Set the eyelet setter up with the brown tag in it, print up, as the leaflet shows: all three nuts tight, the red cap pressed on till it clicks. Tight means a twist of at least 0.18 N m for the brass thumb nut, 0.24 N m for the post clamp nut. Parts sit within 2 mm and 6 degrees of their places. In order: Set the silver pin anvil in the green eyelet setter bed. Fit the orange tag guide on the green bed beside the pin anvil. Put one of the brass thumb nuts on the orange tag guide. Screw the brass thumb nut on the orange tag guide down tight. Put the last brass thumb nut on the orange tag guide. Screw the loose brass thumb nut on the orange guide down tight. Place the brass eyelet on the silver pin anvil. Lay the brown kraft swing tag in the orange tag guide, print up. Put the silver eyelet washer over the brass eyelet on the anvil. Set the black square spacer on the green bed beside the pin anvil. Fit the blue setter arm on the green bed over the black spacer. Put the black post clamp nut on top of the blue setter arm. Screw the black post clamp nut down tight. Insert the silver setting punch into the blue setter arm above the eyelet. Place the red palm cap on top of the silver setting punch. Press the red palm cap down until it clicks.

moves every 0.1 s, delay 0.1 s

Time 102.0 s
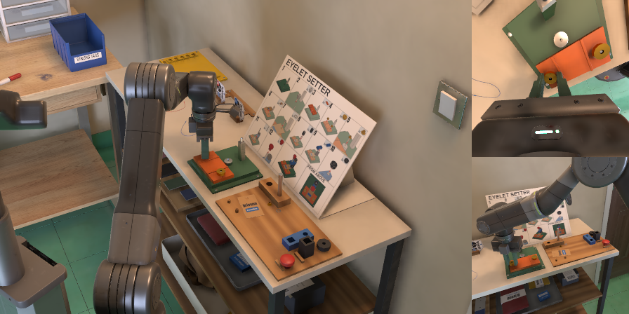C536 R477774627500600500495500400025e453671549

R500499499500555500500
R500499499500555500500
R500499498500555501500
R500499498500555501500
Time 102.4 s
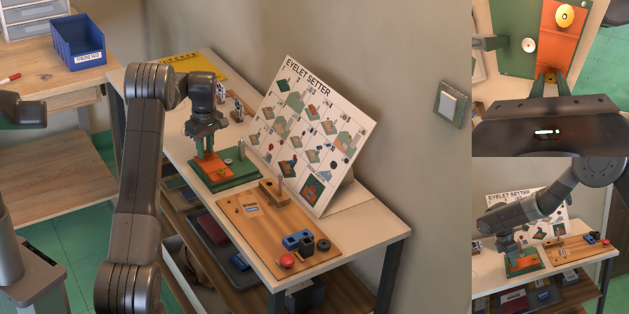C536 R477774627500600500422500437025e453671549

R500499498500555501500
R500498498500555500500
R500498498500555501500
R500498498500555501500
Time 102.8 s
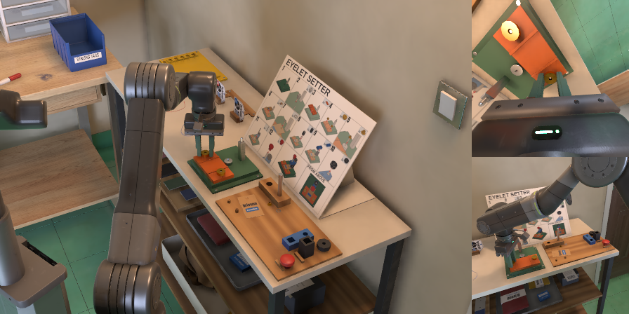C536 R477774627500600501401500515024e453671549

R500498498500555500500
R500498499500555500500
R500498499500555501500
R500498499500555501500
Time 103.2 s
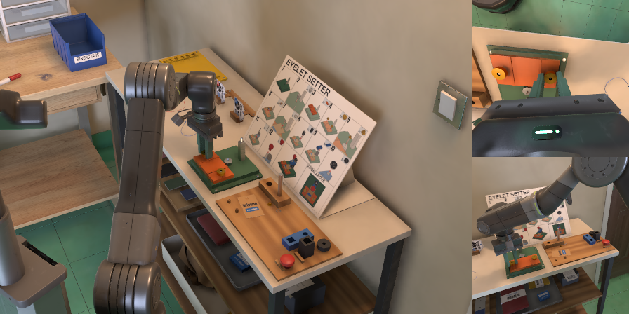C536 R477774627500600501445500584024e453671549

R500498499500555500500
R500498499500555500500
R500498499500555501500
R500498499500555501500
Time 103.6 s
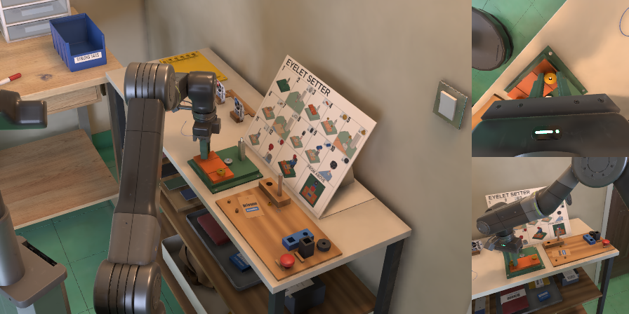C536 R477774627500600500525500597024e453671549

R500498499500555500500
R500498499500553500500
R500498499500546500500
R500498499500536500500
